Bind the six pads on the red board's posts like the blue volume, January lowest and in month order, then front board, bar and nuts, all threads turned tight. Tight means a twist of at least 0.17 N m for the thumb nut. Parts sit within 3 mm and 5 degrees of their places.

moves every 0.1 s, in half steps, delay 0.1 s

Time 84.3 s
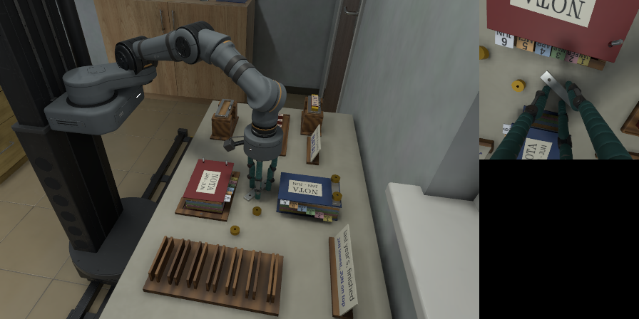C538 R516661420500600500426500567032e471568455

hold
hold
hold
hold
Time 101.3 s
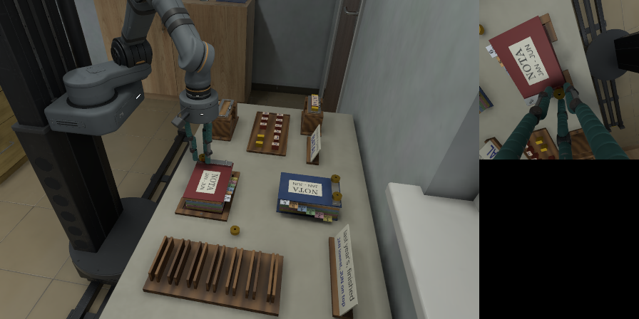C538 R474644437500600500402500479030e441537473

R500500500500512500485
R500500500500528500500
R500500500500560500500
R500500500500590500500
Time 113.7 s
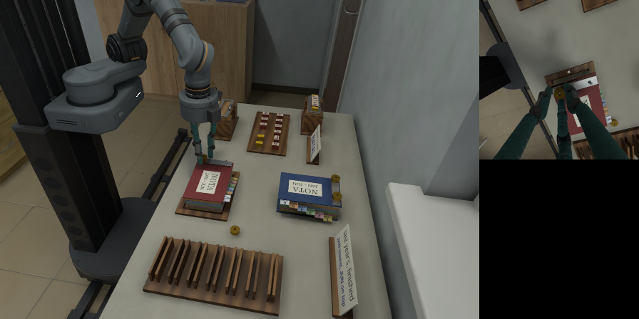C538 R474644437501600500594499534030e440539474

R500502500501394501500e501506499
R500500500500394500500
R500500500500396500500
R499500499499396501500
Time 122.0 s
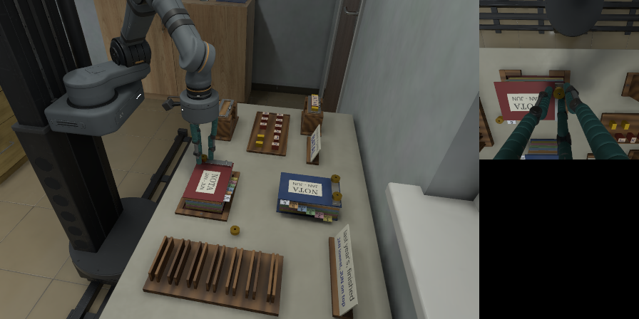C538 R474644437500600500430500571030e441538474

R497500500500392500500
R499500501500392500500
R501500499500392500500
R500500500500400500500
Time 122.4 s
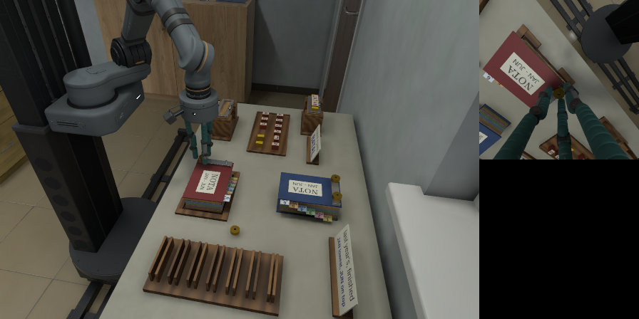C538 R474644437500600500400500507030e441537474

R500500500500438500500
hold
hold
hold
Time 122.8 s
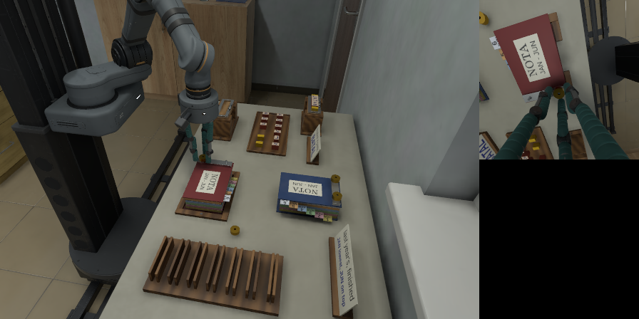C538 R474644437500600500405500469030e441537473

R500500500500512500483
R500500500500528500500
R500500500500560500500
R500500500500590500500
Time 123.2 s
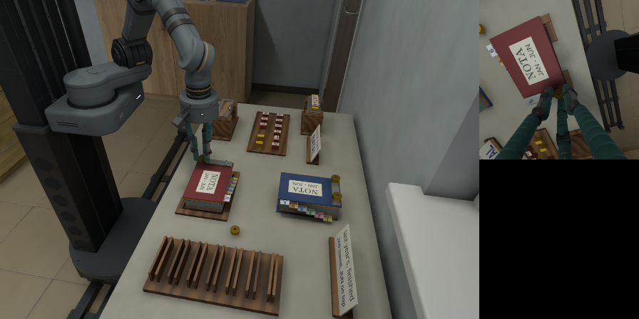C538 R474644437500600500401500485024e441537473

R500500500500604500500
R500500500500606500500
R500500500500606500500
R500500500500606500500
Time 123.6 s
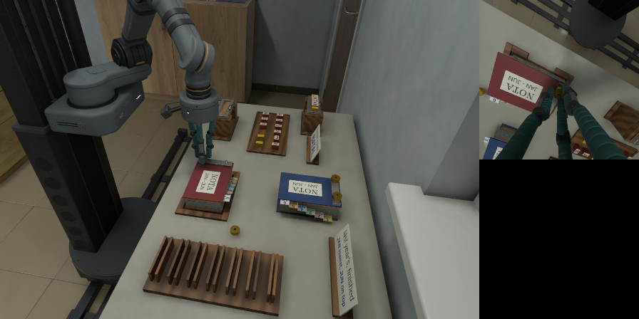C538 R474644437500600500419500558023e441537473

R500500500500608500500
R500500500500608500500
R499500499500606500500e493510504
R499500499500606500500
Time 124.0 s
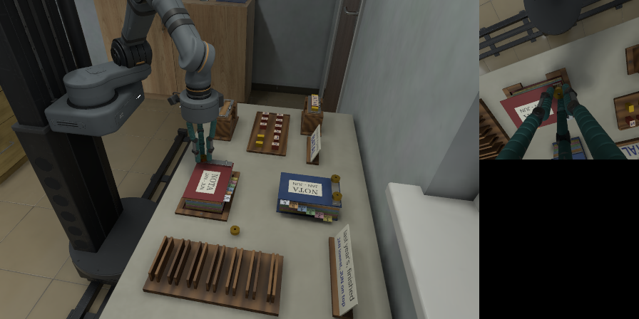C538 R474644437500600500496500600023e441538474

R499500499500606500500
R500500500500606500500
R499500499500606500500
R499500499500608500500
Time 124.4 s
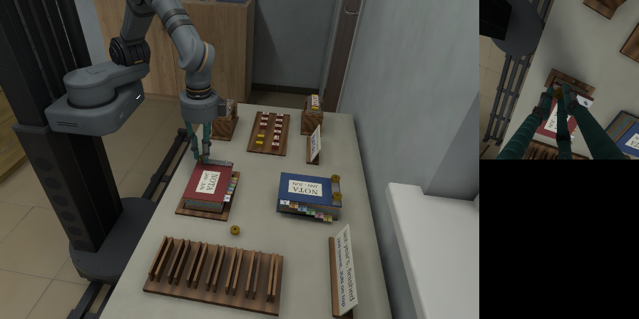C538 R474644437500600500569499572023e440539474

R499500499499608501500
R499500499499608501500
R499500499500606500500e494508503
R500500500500606500500
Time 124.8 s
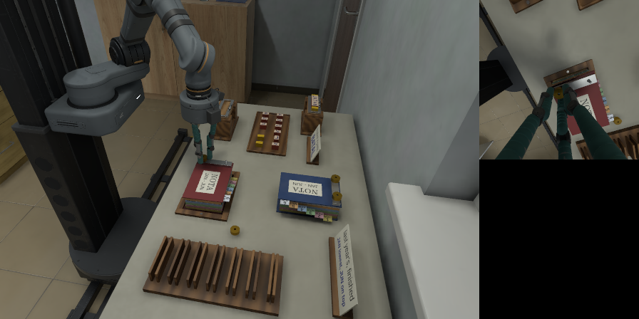C538 R474644437500600501600500499022e440540474

R500500500499608501500
R500500500499608501500
R500500500500606500500
R499500501499606499500
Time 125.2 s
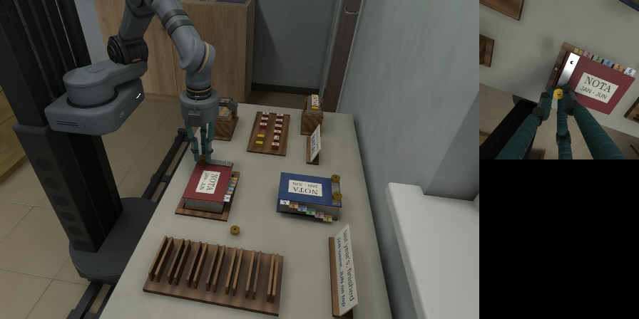C538 R474645437500600500569500428023e440540474

R499500501500608500500
R497500503500612500500
R500500500499614501500e497508506
R499500499501614501500
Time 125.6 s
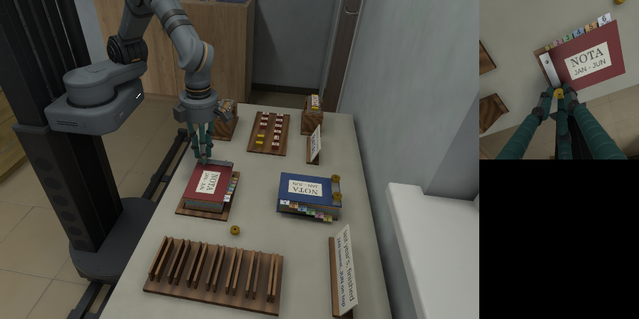C538 R474645437501600499507499400024e440540475

R497500500503614500500
R500500503500606500500
R499500499499566501500
R497500500501528501500
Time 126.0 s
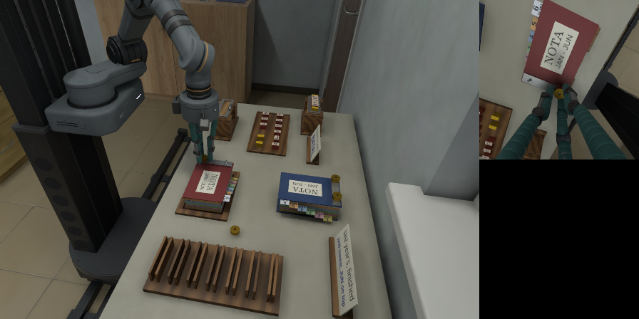C538 R474645437500600500436500423023e439541475

hold
hold
R499500501500524500500
R499500501500544500500
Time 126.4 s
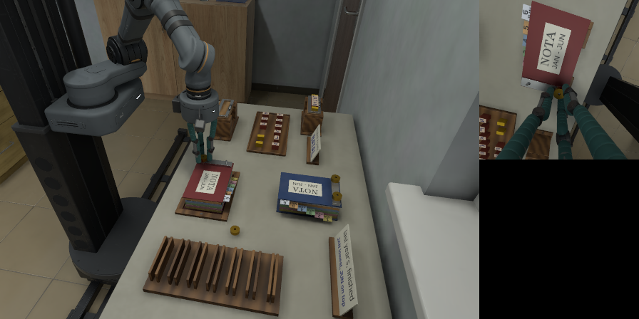C538 R474645437500600500429500430023e439541475

R499500501500534500500
hold
R500500500500506500500
hold
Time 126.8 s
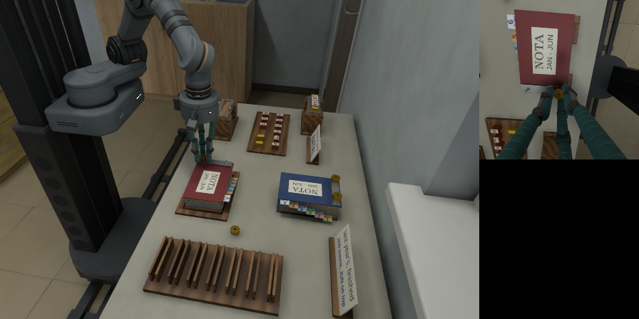C538 R474645437500600500420500441023e439541475

hold
R500498500500502500518
hold
hold
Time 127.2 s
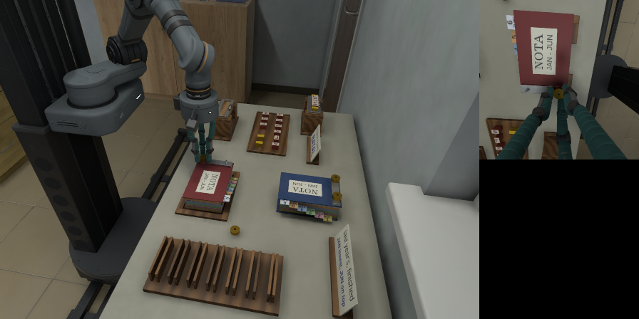C538 R474644437500600500419500441026e439541475

R500500500
hold
hold
R500498500
R500488500
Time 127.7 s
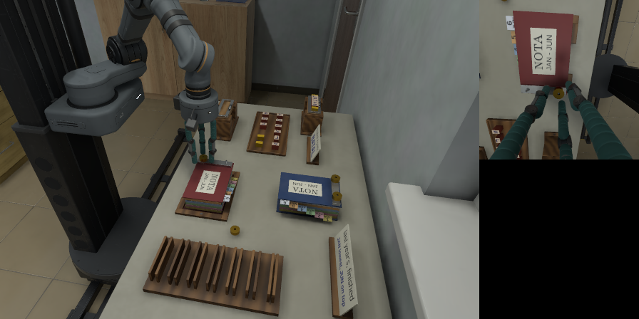C538 R474644437500600500419500442041e439541475

R503474497
R508468485
R515468467501494501500
R525480444501472501500
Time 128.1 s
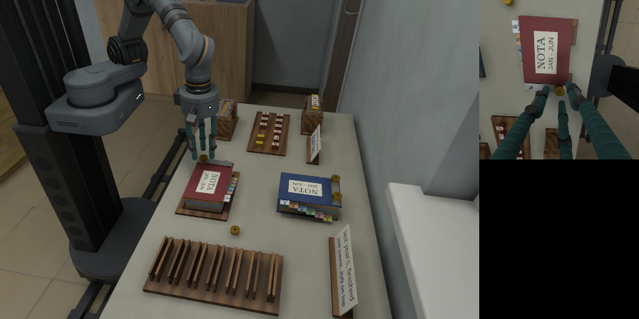C538 R475639435500600500419500441041e440539474

R531494428500448500500
R535502421500422500500
R535502421500404500500
R535502421500396500500e536528433
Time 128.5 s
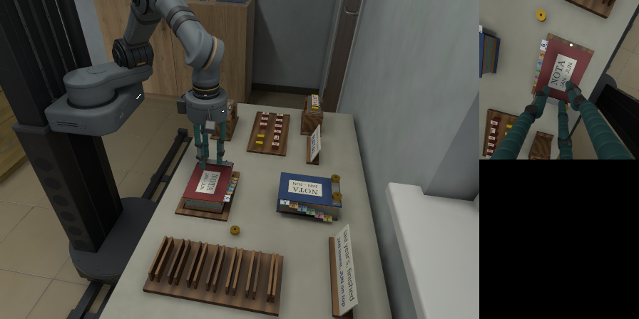C538 R481637421499600500446500416041e446543464

R535500421500394497500e532530432
R535500421500394497500
R535500421500396497500
R535502421500396497500
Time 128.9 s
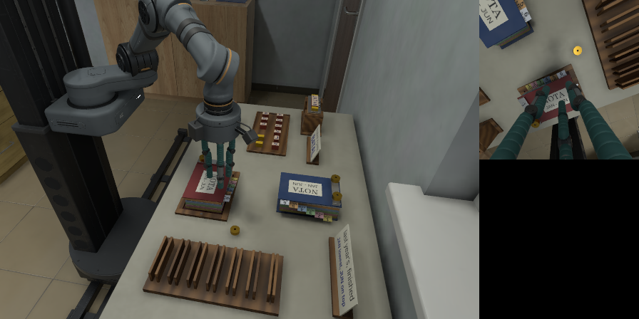C538 R490637402499600500532501405041e456550444

R534506422499394499500
R529520432499394499500
R526536446500396497500
R518550467500396497500
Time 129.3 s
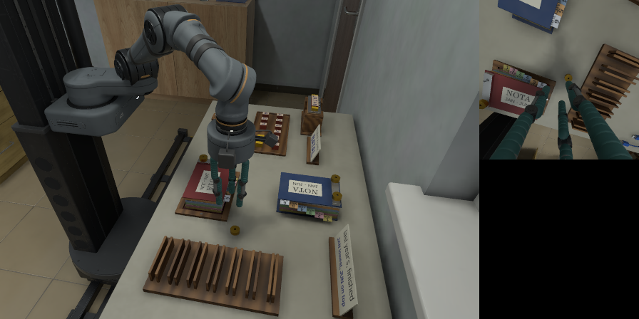C538 R496639388499600500586501448041e460555432

R509556483500398497500
R504548496499412499500
R503536500499434499500
R501520501500462500500
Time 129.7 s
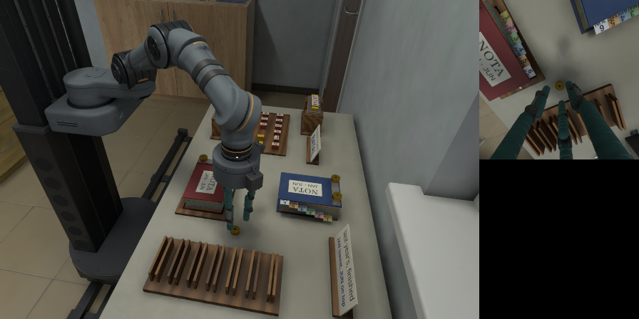C538 R499651383499600500597501526041e463560426

hold
hold
hold
R500518500
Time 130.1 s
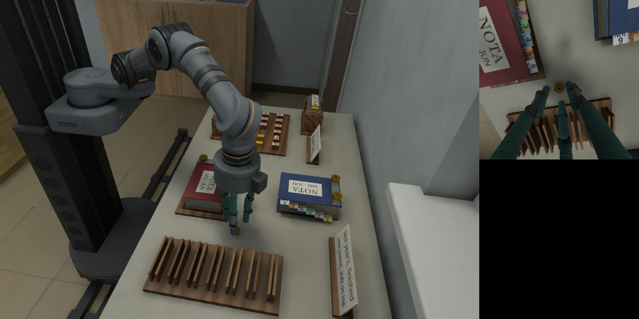C538 R499653383499600500593501536041e463560425

R499534499
R500536497499500499500
R500526500
R500514500
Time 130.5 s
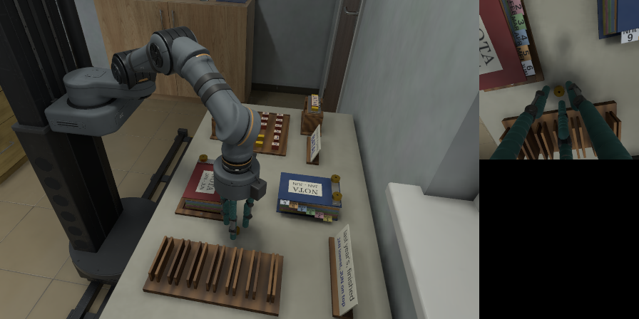C538 R499659382500600500593500536041e463564425

R500504500
hold
hold
R500500500500500500474
